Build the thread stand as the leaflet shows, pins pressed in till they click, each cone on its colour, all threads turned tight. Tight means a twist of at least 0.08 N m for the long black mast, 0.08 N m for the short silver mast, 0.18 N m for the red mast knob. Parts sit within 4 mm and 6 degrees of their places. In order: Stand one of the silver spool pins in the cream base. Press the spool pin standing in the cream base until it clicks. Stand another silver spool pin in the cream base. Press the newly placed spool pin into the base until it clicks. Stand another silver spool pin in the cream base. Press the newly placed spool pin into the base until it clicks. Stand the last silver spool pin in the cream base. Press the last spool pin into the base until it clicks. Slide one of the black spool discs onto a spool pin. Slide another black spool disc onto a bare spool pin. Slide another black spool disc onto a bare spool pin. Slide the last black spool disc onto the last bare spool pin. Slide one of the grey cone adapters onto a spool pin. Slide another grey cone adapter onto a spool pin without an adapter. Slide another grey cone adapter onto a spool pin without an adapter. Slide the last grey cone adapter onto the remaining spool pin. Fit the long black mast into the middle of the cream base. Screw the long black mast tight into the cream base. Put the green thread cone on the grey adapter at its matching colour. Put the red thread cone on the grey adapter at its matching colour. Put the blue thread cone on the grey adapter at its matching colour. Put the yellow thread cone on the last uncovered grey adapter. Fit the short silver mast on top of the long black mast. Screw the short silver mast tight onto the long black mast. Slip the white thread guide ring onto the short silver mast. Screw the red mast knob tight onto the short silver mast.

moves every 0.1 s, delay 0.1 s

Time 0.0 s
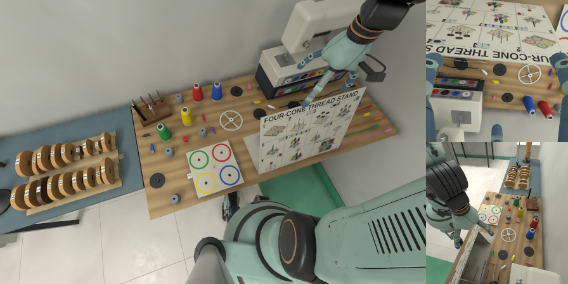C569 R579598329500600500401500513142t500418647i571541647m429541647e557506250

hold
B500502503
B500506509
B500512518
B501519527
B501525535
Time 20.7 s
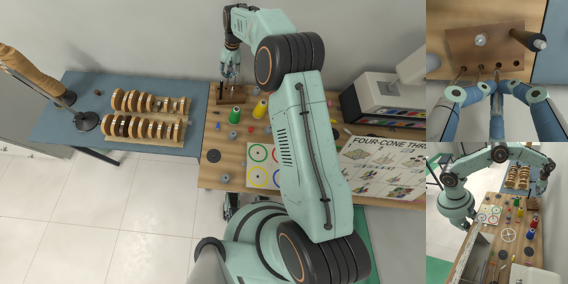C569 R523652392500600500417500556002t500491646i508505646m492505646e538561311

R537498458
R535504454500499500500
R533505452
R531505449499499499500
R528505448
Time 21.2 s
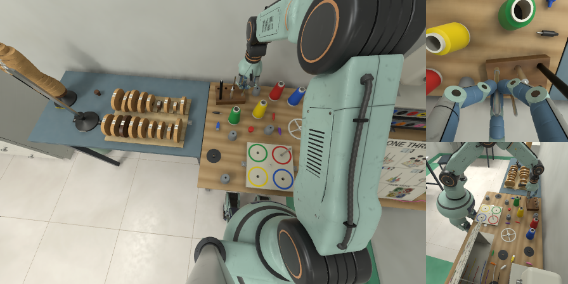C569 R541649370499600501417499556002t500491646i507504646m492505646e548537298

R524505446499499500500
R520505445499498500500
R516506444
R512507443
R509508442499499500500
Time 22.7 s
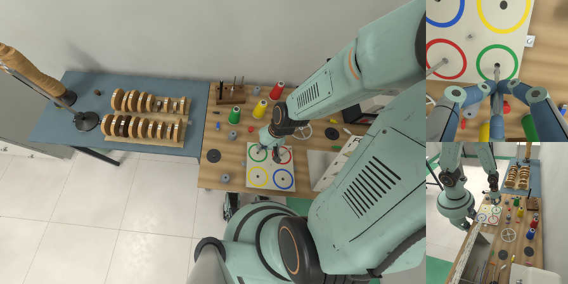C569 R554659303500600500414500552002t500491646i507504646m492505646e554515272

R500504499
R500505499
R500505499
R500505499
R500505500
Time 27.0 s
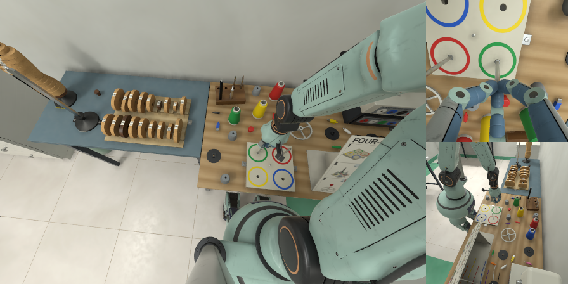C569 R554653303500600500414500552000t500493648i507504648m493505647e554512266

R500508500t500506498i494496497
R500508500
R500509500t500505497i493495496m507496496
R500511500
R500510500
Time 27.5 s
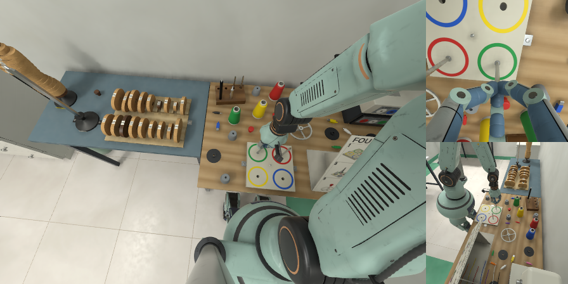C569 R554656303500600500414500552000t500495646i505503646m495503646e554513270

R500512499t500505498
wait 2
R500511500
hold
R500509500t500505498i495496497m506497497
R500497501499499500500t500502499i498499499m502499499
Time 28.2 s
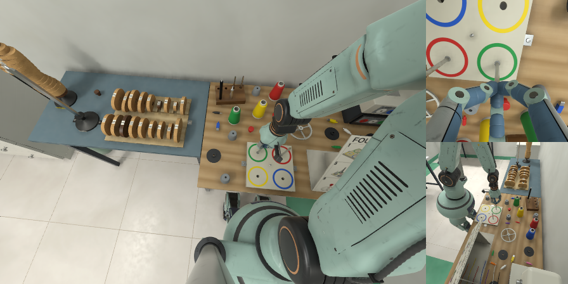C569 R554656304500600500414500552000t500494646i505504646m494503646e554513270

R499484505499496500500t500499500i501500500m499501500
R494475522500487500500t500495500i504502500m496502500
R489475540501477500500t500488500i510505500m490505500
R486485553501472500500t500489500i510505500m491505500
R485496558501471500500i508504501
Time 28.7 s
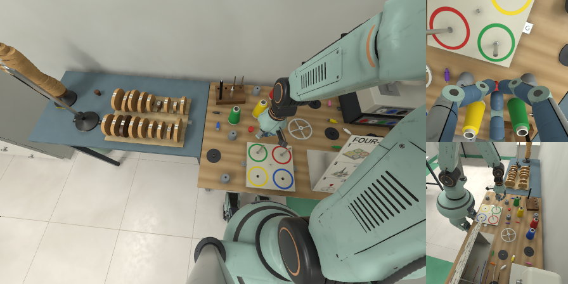C569 R551647316501600501404500529010t500487646i510506646m489506646e553512266

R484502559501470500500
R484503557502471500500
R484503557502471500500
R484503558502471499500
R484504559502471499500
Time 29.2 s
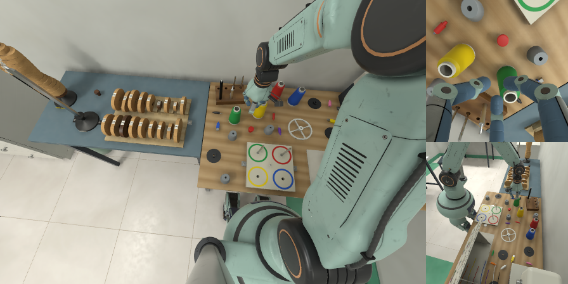C569 R543647347500600502403501474021t500482646i516509647m484509646e550522283

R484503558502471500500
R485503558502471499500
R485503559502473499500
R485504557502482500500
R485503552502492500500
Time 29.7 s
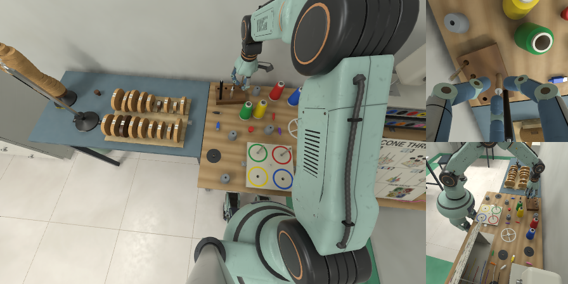C569 R535649379501600504428503430021t500482646i516509647m484509646e545540300

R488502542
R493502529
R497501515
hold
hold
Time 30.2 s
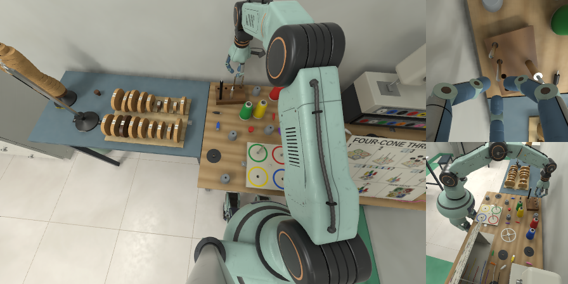C569 R531650395501600505431504428021t500482646i516509647m484509646e542558311

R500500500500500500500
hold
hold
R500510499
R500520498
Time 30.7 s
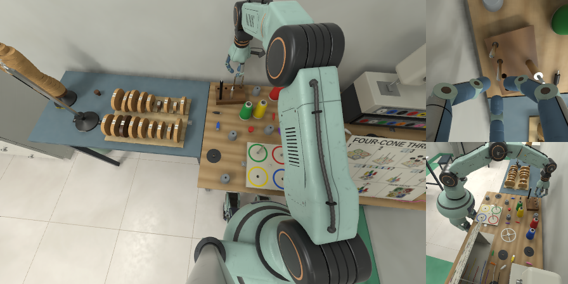C569 R531650395501600505431504428021t500482646i516509647m484509646e542558311

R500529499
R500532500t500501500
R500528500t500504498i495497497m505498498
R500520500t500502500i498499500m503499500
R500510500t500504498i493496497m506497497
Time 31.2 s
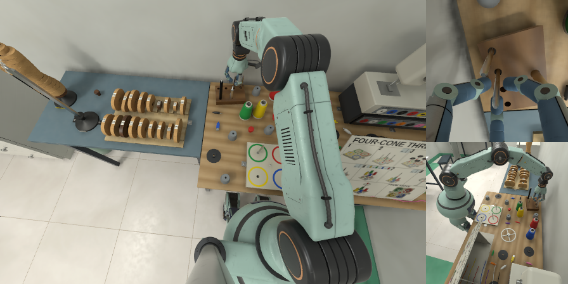C569 R531665395501600505431504428017t500484646i514508645m486508645e541565314

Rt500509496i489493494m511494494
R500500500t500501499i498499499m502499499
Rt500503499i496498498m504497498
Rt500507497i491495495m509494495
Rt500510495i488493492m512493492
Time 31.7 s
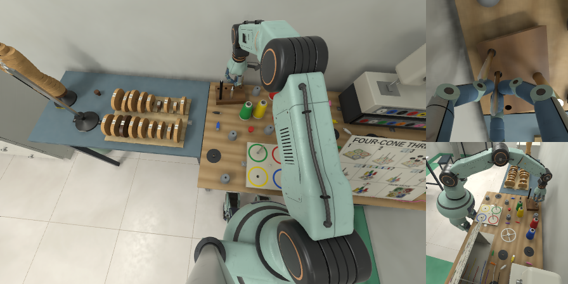C569 R531666395501600505431504428005t500488644i508505643m491505643e541566314

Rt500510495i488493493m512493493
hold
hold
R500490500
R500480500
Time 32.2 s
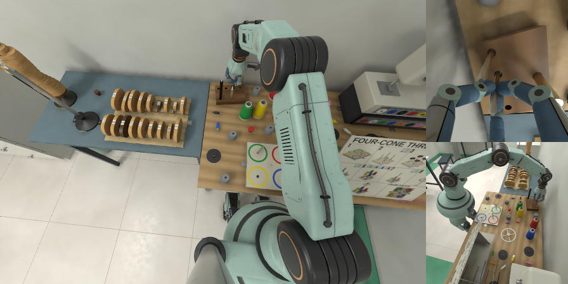C569 R531666395501600505431504428003t500489644i507504643m492504643e541566314

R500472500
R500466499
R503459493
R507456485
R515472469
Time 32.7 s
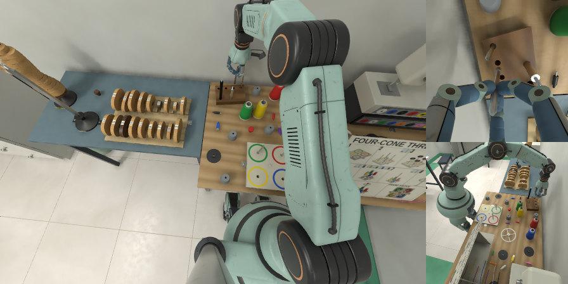C569 R532648393501600505431504428003t500489644i507504643m492504643e542556310

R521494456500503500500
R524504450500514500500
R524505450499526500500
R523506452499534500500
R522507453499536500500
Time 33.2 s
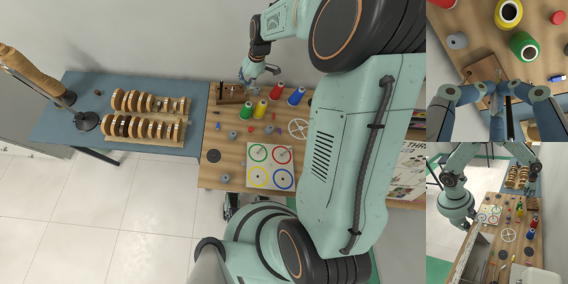C569 R543645369502600506414504448003t500489644i507504643m492504643e548534296

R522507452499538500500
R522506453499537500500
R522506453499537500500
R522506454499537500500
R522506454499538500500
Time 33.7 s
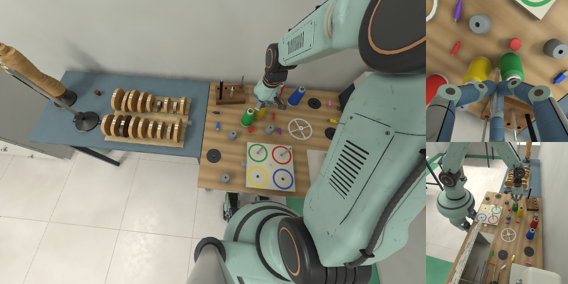C569 R555649340504600503403503522003t500489644i507504643m492504643e553521282

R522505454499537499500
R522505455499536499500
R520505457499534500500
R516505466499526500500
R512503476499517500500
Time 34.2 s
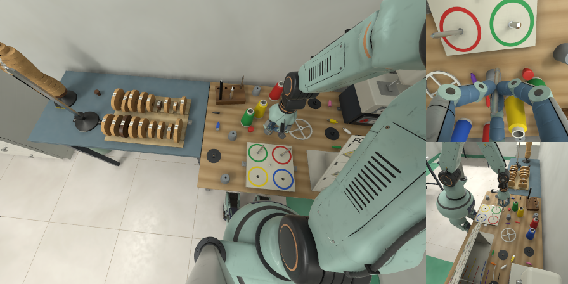C569 R565652319505600500431504573003t500489644i507504643m492504643e557516274

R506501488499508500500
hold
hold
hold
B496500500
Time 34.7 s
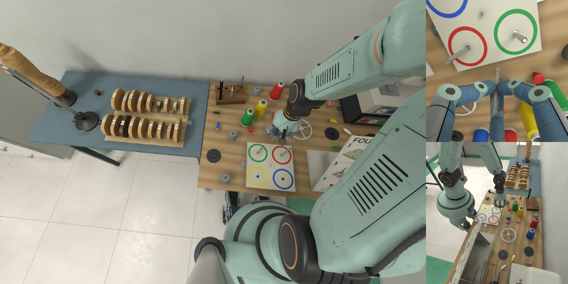C569 R567652314505600498440504580003t500489644i507504643m492504643e558515272

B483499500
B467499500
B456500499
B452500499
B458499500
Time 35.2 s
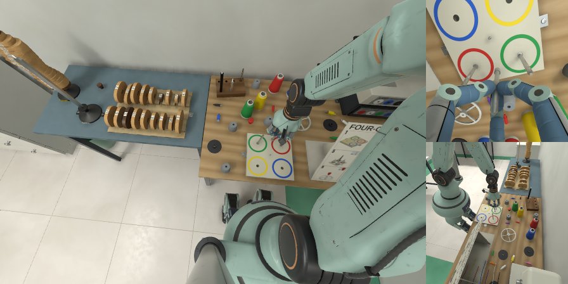C569 R567652315505600498440504580003t500489644i507504643m492504643e558515273

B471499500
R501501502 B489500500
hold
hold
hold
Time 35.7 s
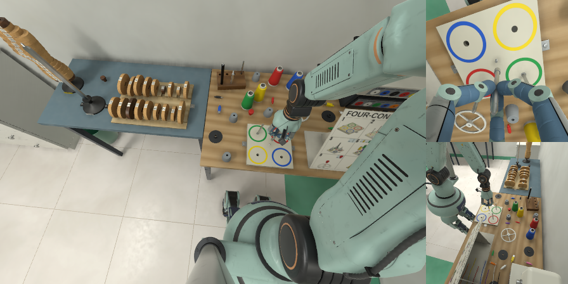C569 R567653314505600498439504580003t500489644i507504643m492504643e558515271

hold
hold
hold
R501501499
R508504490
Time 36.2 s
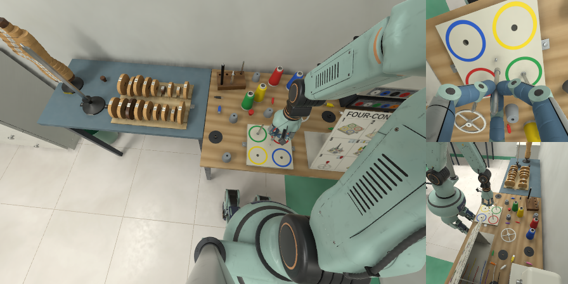C569 R567652314505600498439504579003t500489644i507504643m492504643e558515272

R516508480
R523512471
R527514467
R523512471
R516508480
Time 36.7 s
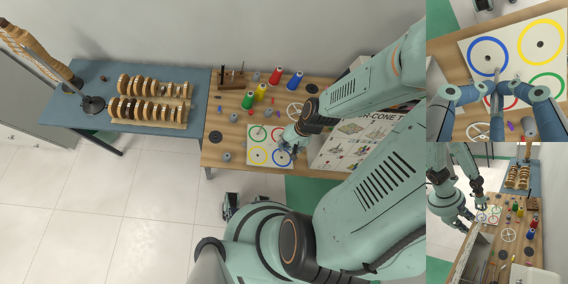C569 R577658301504600498439504580003t500489644i507504643m492504643e562515271

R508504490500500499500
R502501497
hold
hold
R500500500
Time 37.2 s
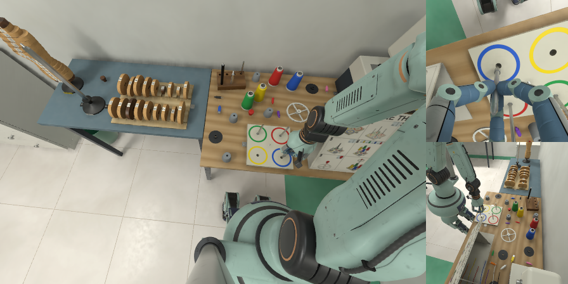C569 R580660297505600499440504580003t500489644i507504643m492504643e565515271

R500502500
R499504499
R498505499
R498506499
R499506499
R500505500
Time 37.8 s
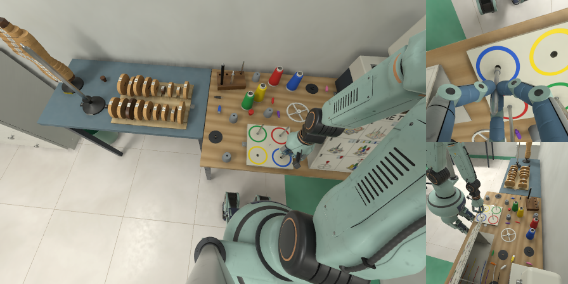C569 R580662297505600499439504579003t500489644i507504643m492504643e565517273

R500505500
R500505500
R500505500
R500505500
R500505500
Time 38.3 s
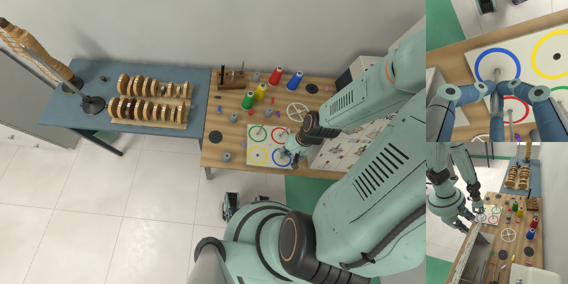C569 R580665297505600498439504579003t500489644i507504643m492504643e566519276

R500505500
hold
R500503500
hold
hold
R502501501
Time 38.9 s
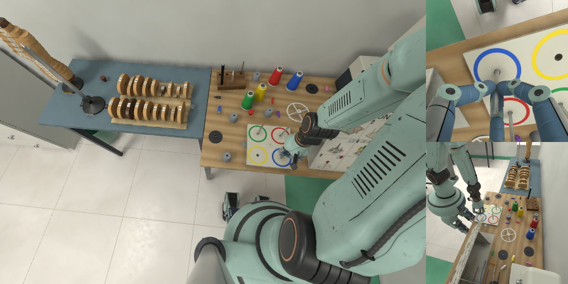C569 R580666297505600499440504580002t500489644i507504643m492504643e567519278

R502499501t500507497i493495495m508495496
R502499501t500502499i497498499m503498499
Rt500499500i501500500m499500500
Rt500497500i502502500m498502500
Rt500497500i503502500m497502500
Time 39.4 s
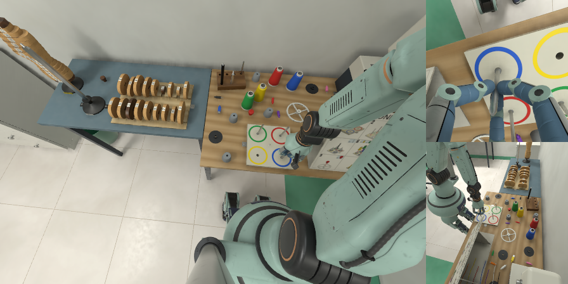C569 R580665297505600499440504580004t500488644i508504644m492505644e567519277

hold
Ri504502500m497501500
Rt500497501i505503502m496502502
R500499500t500496501i506503502m495503502
R500493500t500496502i505503503
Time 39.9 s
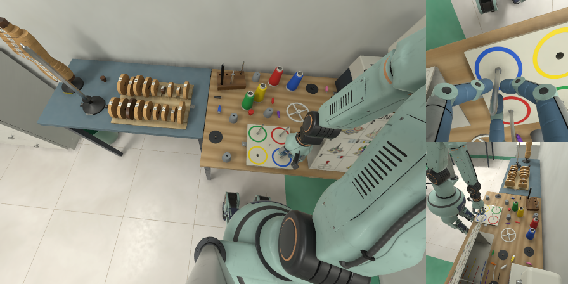C569 R580666297505600499440504580013t500484644i512507644m488507644e567519277

R500485500m497502502
R501479500500500501500t500498501m498501501
R501476499501500503500t500504500i496498500m503499501
R501478500501500504500m504498500
R501484500501500504500t500505500
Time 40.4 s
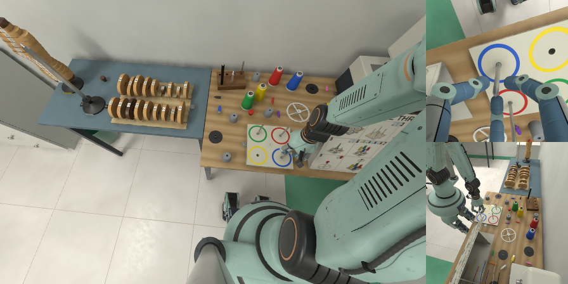C569 R581656297503600500439502580020t500482646i515509647m484509647e564513266

R501492500t500504500i496498500m504497500
R500497500t500502500i498499500m502499500
Rt500503499i495497498m505497498
Rt500504500i496498500m504498500
Rm504498500
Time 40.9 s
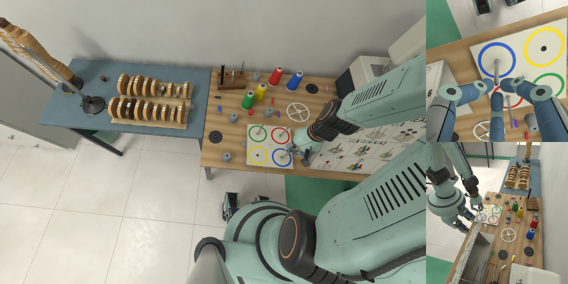C569 R581653297500600500440500580010t500487646i511506646m489507646e564511264

Rt500503501i498499501m503498501
Rt500504500i496498500m504498500
Rt500505500i496497500m504497500
Rt500502499i499499499m501499499
Rt500504498i495497497m506496497
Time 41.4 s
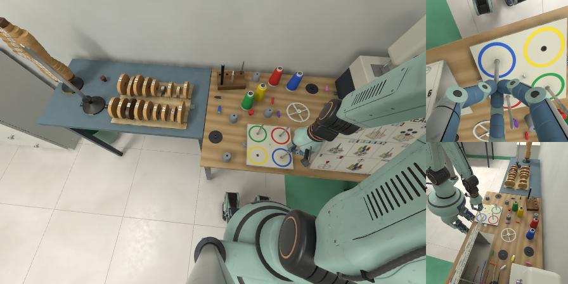C569 R581653297500600500439500580000t500492647i507504647m493504648e564511264

R500503500t500505498i494496497
R500506500m506496497
R500508500
R500508500
R500510500t500505497i494496496m507496496
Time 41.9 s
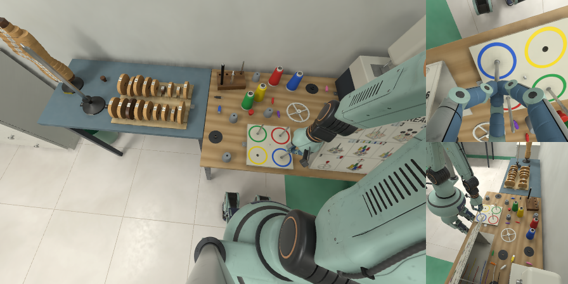C569 R581655297500600500439500580000t500495646i505503646m495503646e565513266

R500512500
R500513500
R500511499i493496496
hold
hold
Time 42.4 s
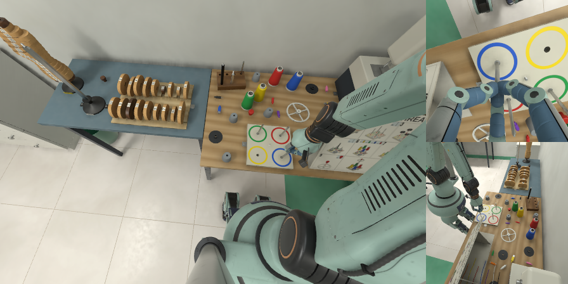C569 R581656298500600501440499580000t500495645i506504646m495503646e566513268

hold
R499498500t500502499i496498498m504498498
R498485504499498500500t500501500i499500500m501500500
R492476518499493500500t500497500i503502500m496502500
R486473533500488500500t500487500i511506500m489506500
R482483544501485500500m489505500
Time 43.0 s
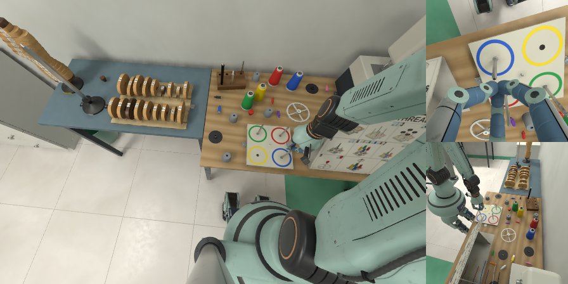C569 R579650301500600500436500577000t500494646i507505646m494505647e563511263

R480494551501483500500t500490501
R479501553501482500500
R479502552502483500500t500498501m498501500
R479502552502483500500
R479502552502483500500
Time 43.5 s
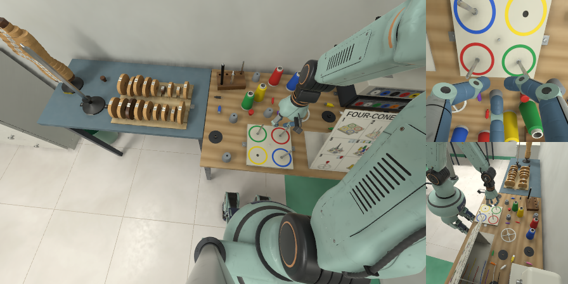C569 R569646327501600501416500554023t500481647i516510646m483510647e559516273

R480503551502483500500
R479503552502483500500
R479502551502483500500
R479502552503483499500
R480503552503483499500
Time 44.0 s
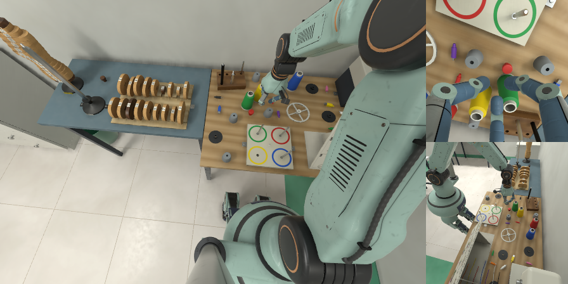C569 R558647355501600503403500524023t500480647i517510646m483510647e555527289

R479503552502483499500
R479502551502484499500
R479502552501483499500
R480502550501484500500
R482503546501486500500
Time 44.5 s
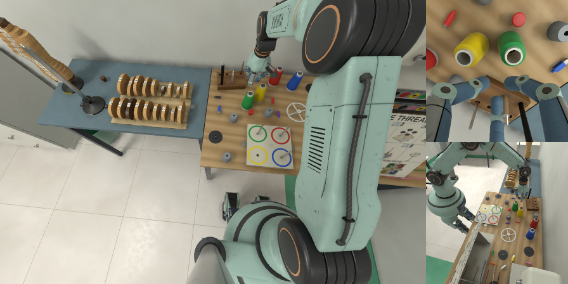C569 R547649383501600506400502493023t500480647i517510646m483510647e550544304

R487502535501489499500
R491501524501493500500
R495500513501497500500
hold
R500499501501500500500
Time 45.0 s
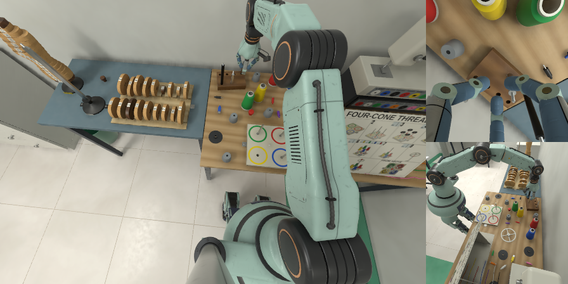C569 R541649400501600506403502475023t500480647i517510646m483510647e547562313

hold
B502500500
B510500500
B524500500
B538500500
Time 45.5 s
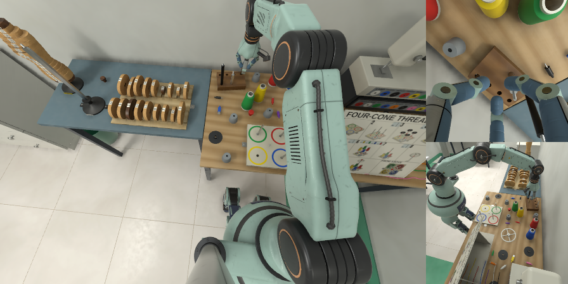C569 R541649401501600507403503475023t500480647i517510646m483510647e547562314

B543501501
B536501501
B520500500
R500497495
hold
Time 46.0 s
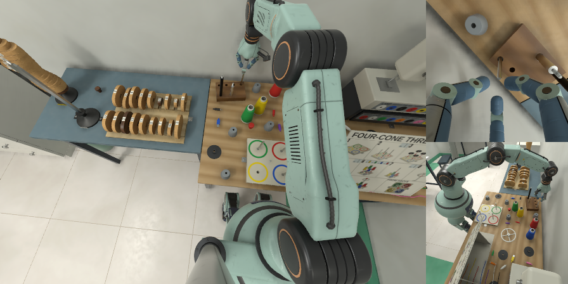C569 R541650400501600506403502475023t500480647i517510646m483510647e547562311

hold
hold
hold
R500500500
hold
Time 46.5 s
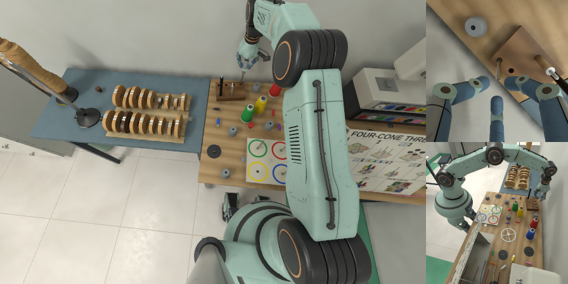C569 R541649400501600507403502475023t500480647i517510646m483510647e547562313

hold
R500502500
R499510501
R499520502
R499529501
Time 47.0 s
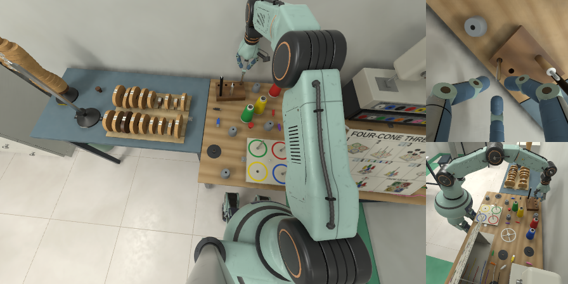C569 R541652401501600507403502475023t500480647i517510646m483510647e546565314

R500532501t500504500i497498500m503498500
R500528500t500504498i496497498m505497498
R500520500t500503500i498498500m503498500
R500510500t500505498i495497498m506497497
R500503500t500500501i500500501m500500501
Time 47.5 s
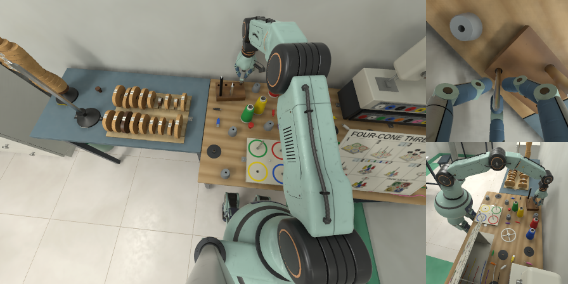C569 R541665401501600506403502475016t500484646i514508645m486508646e546571316

Rt500504499i495497498m506497498
Rt500502501i499499502m501500502
Rt500503501i498499501m502499501
Rt500503501i498499502m502499502
Rt500504500i496498500m504498500
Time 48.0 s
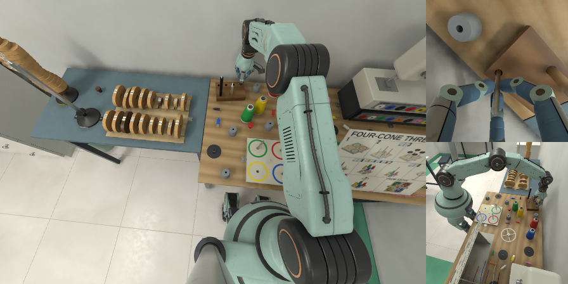C569 R541666401501600507403503475009t500488646i511506646m490506646e546571316

Rt500505500i496498500m504497500
Rt500501499i498499499m502499499
Rt500506496i491495494m509495494
Rt500512493i484491489m516491489
Rt500515491i481489486m519489486
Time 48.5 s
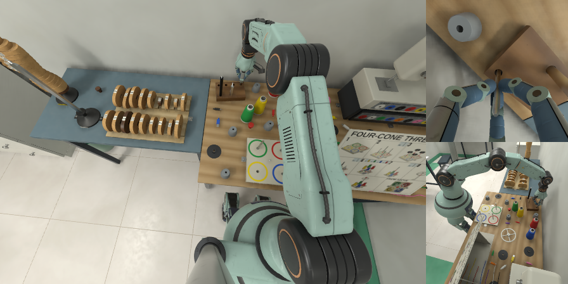C569 R541666401501600507403502475003t500490646i509505646m492505647e546571316

Ri482490488
Rm518490488
hold
hold
R500490500
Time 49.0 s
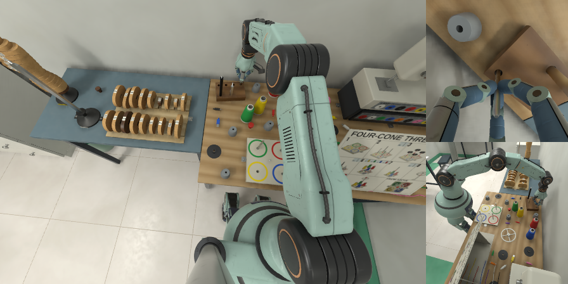C569 R541666401501600507403502475002t500491646i508505646m492505646e546571316

R500480499
R499472495
R497470488
R493475472
R489484455
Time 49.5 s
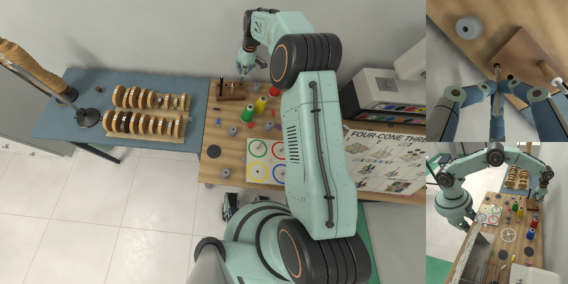C569 R540656398501600507403503475002t500491646i508505646m492505646e546562313

R486492445
R485499444500501500500
R485502442499502500500
R486502443499502500500
R486502443499502500500
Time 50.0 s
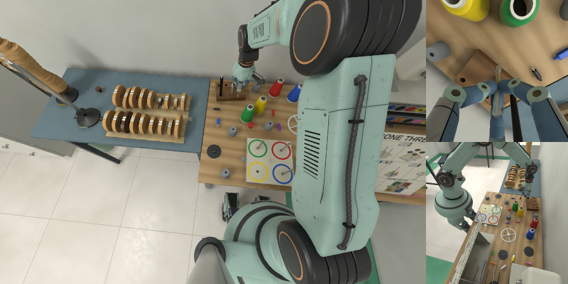C569 R532652368501600508403503477002t500491646i508505646m492505646e543534295

R486502443499503500500
R486502444
R486502443499502500500
R486502444499502500500
R486502443499502500500
